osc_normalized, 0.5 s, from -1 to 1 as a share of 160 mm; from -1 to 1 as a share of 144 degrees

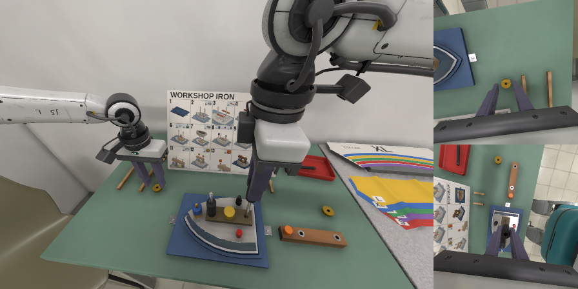R 334 -43 193, 0 0 -100, -100 -1 0, 23. L 422 250 44, -1 0 -100, -1 100 0, 40. Base. Camera 155 10 444, 77 9 -63, 12 -99 0

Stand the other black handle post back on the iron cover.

[-0.001, 0.002, -0.081, 0.000, 0.000, 0.000, 1.00, 0.000, 0.000, 0.000, 0.000, 0.000, 0.000, 0.38, 0.000, 0.000, 0.000]
